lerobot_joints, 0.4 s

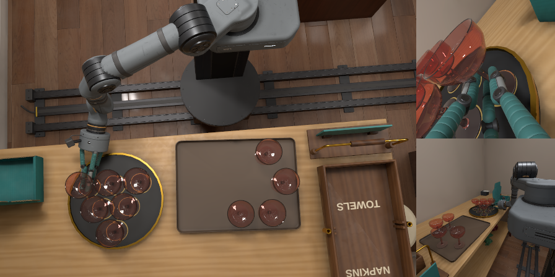R joints 53 20 98 74 99 79 -15, 525 -540 895, 91 -27 -32, -29 -96 0, 16. Torso joints 910. Base. Camera 617 -128 2253, -17 2 -99, 8 100 1
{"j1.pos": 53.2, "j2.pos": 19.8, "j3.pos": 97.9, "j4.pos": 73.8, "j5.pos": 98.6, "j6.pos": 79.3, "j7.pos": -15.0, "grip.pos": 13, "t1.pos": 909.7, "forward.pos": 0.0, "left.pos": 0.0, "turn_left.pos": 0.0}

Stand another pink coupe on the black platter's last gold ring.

{"j1.pos": 53.2, "j2.pos": 19.8, "j3.pos": 97.7, "j4.pos": 74.0, "j5.pos": 98.7, "j6.pos": 79.1, "j7.pos": -15.0, "grip.pos": 21, "t1.pos": 909.6, "forward.pos": 0.0, "left.pos": 0.1, "turn_left.pos": 0.0}
